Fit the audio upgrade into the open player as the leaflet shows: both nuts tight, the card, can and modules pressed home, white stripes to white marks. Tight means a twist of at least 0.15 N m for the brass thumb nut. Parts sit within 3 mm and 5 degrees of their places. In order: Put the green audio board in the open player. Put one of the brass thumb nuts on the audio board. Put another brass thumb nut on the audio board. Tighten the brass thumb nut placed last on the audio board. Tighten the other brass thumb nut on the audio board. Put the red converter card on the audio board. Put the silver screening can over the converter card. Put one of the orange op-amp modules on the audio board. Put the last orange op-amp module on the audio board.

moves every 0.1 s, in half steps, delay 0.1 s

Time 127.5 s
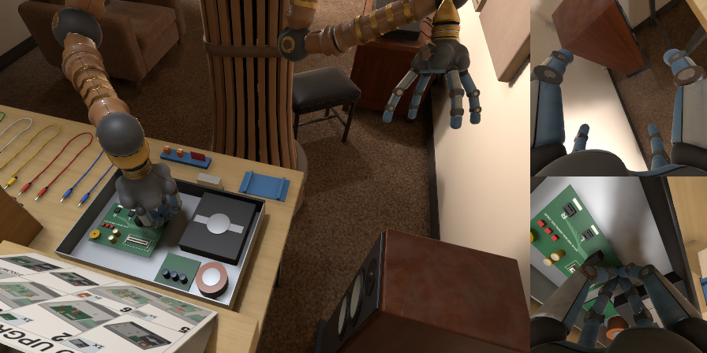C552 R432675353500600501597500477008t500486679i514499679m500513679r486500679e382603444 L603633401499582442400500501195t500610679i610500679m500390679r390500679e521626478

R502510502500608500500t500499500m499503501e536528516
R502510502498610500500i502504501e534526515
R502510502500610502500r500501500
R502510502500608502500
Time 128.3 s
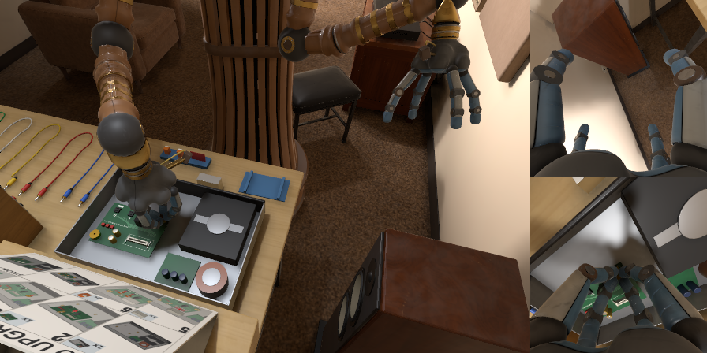C552 R432675353501600501472501404011t500486679i514501679m500516679r485500679e396613450 L603633401499582442400500501195t500610679i610500679m500390679r390500679e521626478

R502508502500604502500e531514509
R502508502498604500500i502501501e529512510
R502508502498604500500i502500501m500498499
R502508502500604500500
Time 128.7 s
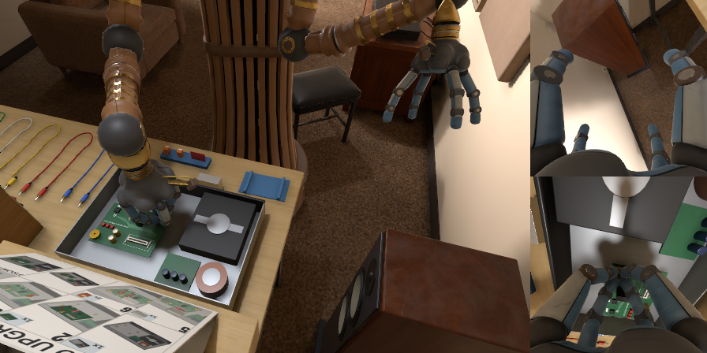C552 R432675353500600500413500451010t500486679i515503679m500516680r485501679e403615452 L603633401499582442400500501195t500610679i610500679m500390679r390500679e521626478

R502508502500604500500i501499501
R502508502498604500500i501498501r501499500
R502508502498604502500t500499500i500498501m499497499e521506506
R502508502500602502500r501498500e518504502
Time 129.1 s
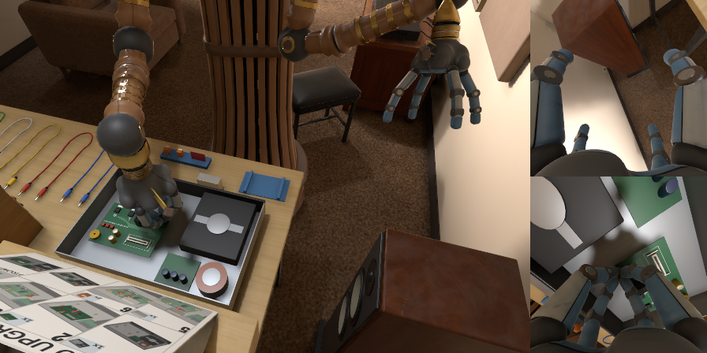C552 R432675353501600500404500526010t500486679i515502679m501516679r485502679e408617454 L603633401499582442400500501195t500610679i610500679m500390679r390500679e521626478

R502508502500602500500i500497500r501497500e520504502
R502508502500602500500e522506505
R502508502498574500500m499496498r502496500e516504503
R502508502498532500500i499497500m498496498
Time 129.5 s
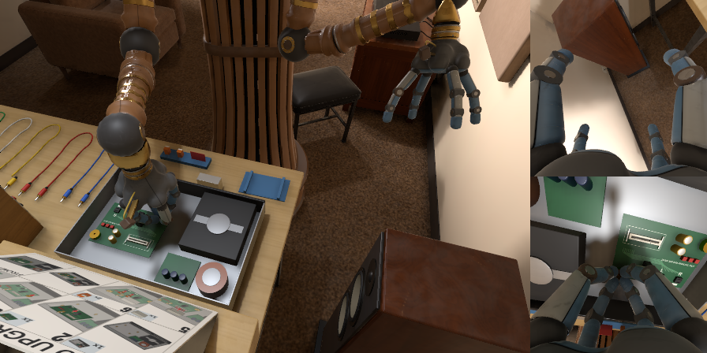C552 R432675353500600501440500580010t500485679i515502680m501515680r486502679e411618454 L603633401499582442400500501195t500610679i610500679m500390679r390500679e521626478

Rr501496500
Rt500500499i498497499r501495499
Ri498496499
R502500500t500501500
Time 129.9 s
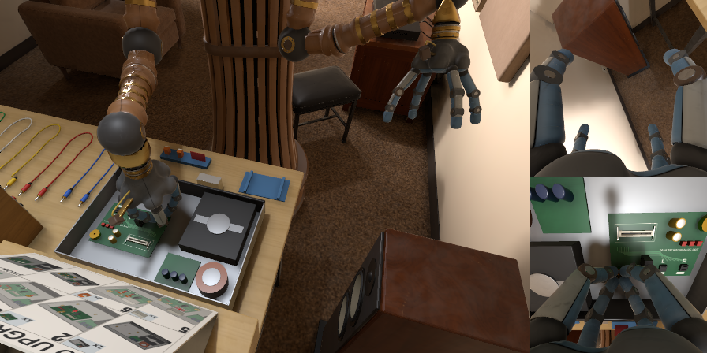C552 R432675353500600500452500588009t500485679i516501680m500514679r486501679e412618455 L603633401499582442400500501195t500610679i610500679m500390679r390500679e521626478

R502488500500500500500i498496499r501495500
R502484500500470500500i498498499m498498499r500498500
R500488502500430500500i499501499r500502500
R499496504500406500500i500502500m501501500
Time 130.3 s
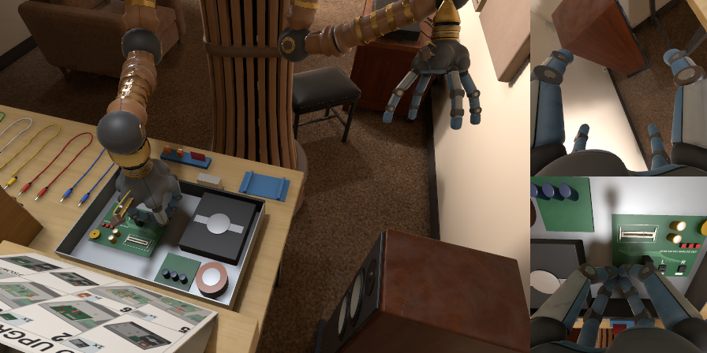C552 R432673352500600500438500578007t500485679i514498679m499512678r486497679e411618454 L603633401499582443400500501195t500610679i610500679m500390679r390500679e521626478

R497498504498400500500i500502500m501502501r500502500
R498498502500398500500e473492492
R498498502500398500500
R498498502500398498500
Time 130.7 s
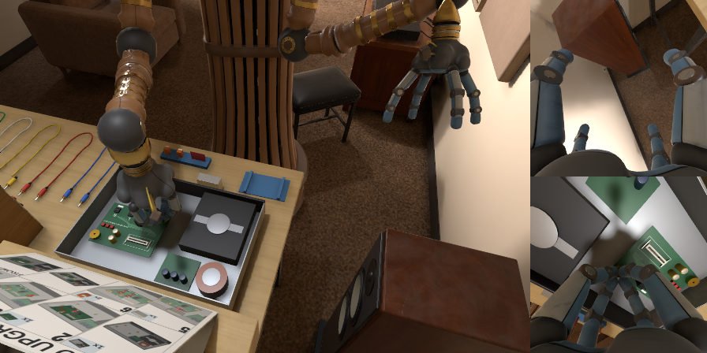C552 R432673353499600500401499513008t500486679i514500679m500514679r486500679e406617453 L603633401499582442400500501195t500610679i610500679m500390679r390500679e521626478

R500498502500398498500e472486488
R500498502500400500500
R500500502500400500500
R500498502500398500500
